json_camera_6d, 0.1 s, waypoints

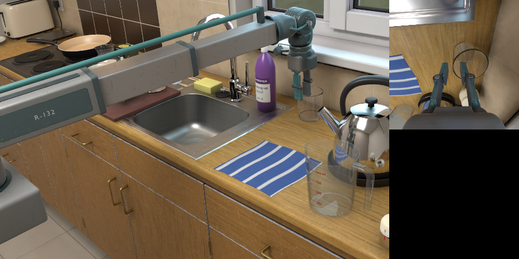R 331 -112 1513, 15 87 48, 76 -41 51, 26. Camera 1615, -10 -89 -45
{"arm": {"position": [0.331, -0.112, 1.513], "rotation": [-0.632, -0.289, 0.719, 0.761, -0.406, 0.506], "gripper": 0.026}}

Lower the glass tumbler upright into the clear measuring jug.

{"arm": {"position": [0.332, -0.105, 1.517], "rotation": [-0.632, -0.289, 0.719, 0.761, -0.407, 0.505], "gripper": 0.026}}
